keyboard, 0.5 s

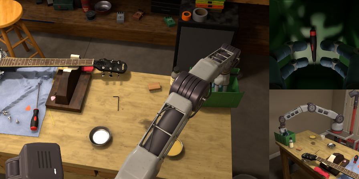R 373 1157 882, 0 100 0, -6 0 -100, 22, tips 19 -19 131, 18 19 131, -18 19 131, -18 -19 131. Base. Camera 1194, -2 79 61, 100 2 0

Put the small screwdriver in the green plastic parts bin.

> r114 x1
